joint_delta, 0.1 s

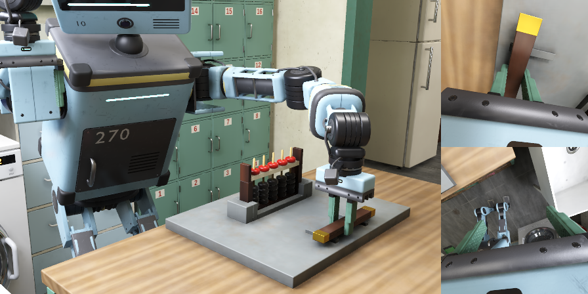R joints 31 128 31 127 139 -89 47, 315 -296 300, 0 0 -100, 0 -100 0, 110. L joints 123 24 -104 56 -80 82 -48, 663 230 43, 0 -1 -100, -98 -20 0, 25. Torso joints 374. Base. Camera 1325 -510 476, -81 53 -26, 55 84 1

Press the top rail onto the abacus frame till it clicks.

R501500500500501499500500 L544527484568521512536475 B500500500
